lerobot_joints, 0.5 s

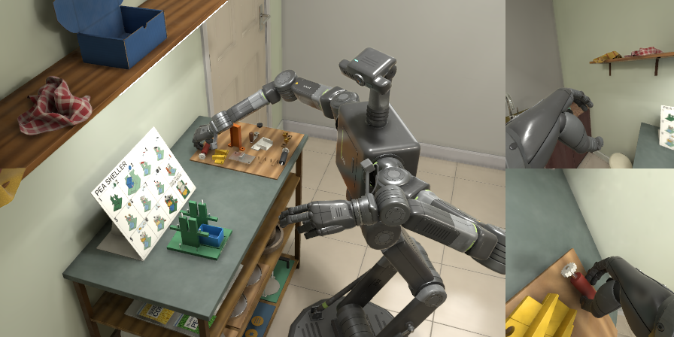R joints 73 67 -102 66 -136 43 -135, 486 -646 27, -16 -40 -90, 93 -37 0, 29, tips 15 26 123, 24 70 125, 6 70 124, -10 40 65, -21 39 58. L joints 84 118 -49 123 -70 41 -141, 334 419 508, 61 -45 -66, -80 -35 -50, 61, tips 15 -8 124, 24 -85 125, 6 -85 125, -10 -40 66, -21 -39 59. Torso joints 368. Base. Camera 557 1368 1382, -11 -80 -59, -99 16 -3
{"right_j1.pos": 72.9, "right_j2.pos": 66.9, "right_j3.pos": -102.2, "right_j4.pos": 66.4, "right_j5.pos": -136.4, "right_j6.pos": 42.9, "right_j7.pos": -134.9, "right_grip.pos": 31, "right_thumb_x.pos": 15.3, "right_thumb_y.pos": 25.7, "right_thumb_z.pos": 123.2, "right_index_x.pos": 23.5, "right_index_y.pos": 70.1, "right_index_z.pos": 124.8, "right_middle_x.pos": 6.0, "right_middle_y.pos": 70.2, "right_middle_z.pos": 124.3, "right_ring_x.pos": -10.2, "right_ring_y.pos": 40.0, "right_ring_z.pos": 64.8, "right_little_x.pos": -21.4, "right_little_y.pos": 39.4, "right_little_z.pos": 58.4, "left_j1.pos": 84.2, "left_j2.pos": 118.2, "left_j3.pos": -48.7, "left_j4.pos": 122.8, "left_j5.pos": -70.0, "left_j6.pos": 40.9, "left_j7.pos": -140.6, "left_grip.pos": 64, "left_thumb_x.pos": 14.8, "left_thumb_y.pos": -8.3, "left_thumb_z.pos": 124.4, "left_index_x.pos": 23.9, "left_index_y.pos": -84.7, "left_index_z.pos": 125.4, "left_middle_x.pos": 6.1, "left_middle_y.pos": -84.7, "left_middle_z.pos": 125.3, "left_ring_x.pos": -9.8, "left_ring_y.pos": -40.0, "left_ring_z.pos": 65.8, "left_little_x.pos": -21.5, "left_little_y.pos": -39.5, "left_little_z.pos": 59.5, "t1.pos": 368.0, "forward.pos": 0.0, "left.pos": 0.0, "turn_left.pos": 0.0}

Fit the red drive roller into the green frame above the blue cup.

{"right_j1.pos": 72.9, "right_j2.pos": 67.0, "right_j3.pos": -102.2, "right_j4.pos": 66.5, "right_j5.pos": -136.4, "right_j6.pos": 42.9, "right_j7.pos": -134.9, "right_grip.pos": 8, "right_thumb_x.pos": 15.3, "right_thumb_y.pos": 30.8, "right_thumb_z.pos": 124.4, "right_index_x.pos": 23.4, "right_index_y.pos": 61.0, "right_index_z.pos": 125.9, "right_middle_x.pos": 6.0, "right_middle_y.pos": 61.4, "right_middle_z.pos": 125.6, "right_ring_x.pos": -10.2, "right_ring_y.pos": 40.0, "right_ring_z.pos": 66.7, "right_little_x.pos": -21.1, "right_little_y.pos": 39.7, "right_little_z.pos": 59.5, "left_j1.pos": 84.2, "left_j2.pos": 118.2, "left_j3.pos": -48.7, "left_j4.pos": 122.8, "left_j5.pos": -70.0, "left_j6.pos": 40.9, "left_j7.pos": -140.6, "left_grip.pos": 64, "left_thumb_x.pos": 14.9, "left_thumb_y.pos": -8.1, "left_thumb_z.pos": 124.3, "left_index_x.pos": 23.8, "left_index_y.pos": -84.9, "left_index_z.pos": 125.4, "left_middle_x.pos": 6.0, "left_middle_y.pos": -84.9, "left_middle_z.pos": 125.3, "left_ring_x.pos": -9.8, "left_ring_y.pos": -40.0, "left_ring_z.pos": 65.9, "left_little_x.pos": -21.3, "left_little_y.pos": -39.5, "left_little_z.pos": 59.5, "t1.pos": 368.0, "forward.pos": -0.1, "left.pos": 0.0, "turn_left.pos": 0.0}
